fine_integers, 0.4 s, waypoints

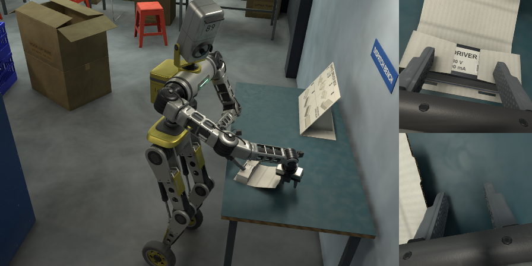R 581 -27 27, 7 34 -94, 100 -5 5, 46. L 366 -19 52, 82 -3 -57, -4 -100 0, 76. Base. Camera 756 -1457 1257, -33 74 -58, 90 44 5
58060,-2703,2693,-20957,-20160,-4232,4594,36620,-1919,5226,27622,-506,14557,7601,0,0,0

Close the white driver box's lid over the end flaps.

52139,-2367,7413,-20119,-18342,-1200,4601,36590,-1911,5054,27683,-521,14482,7602,-7,-4,-1
